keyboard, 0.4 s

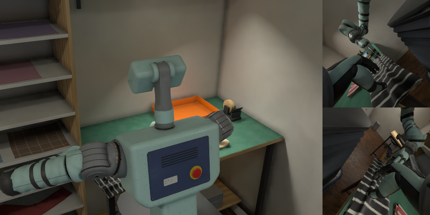R -66 962 1316, 2 100 1, -88 3 -48, 36, tips 13 16 105, 18 64 105, 3 64 105. L -191 966 1279, 26 96 13, -84 29 -45, 36, tips 13 -15 104, 18 -63 105, 3 -63 106. Base. Camera 1013, 1 44 90, 100 -2 0

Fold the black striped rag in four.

R> a45 r9 s28 i5 l9 x1 L> a32 r7 w12 i3 l7 x1
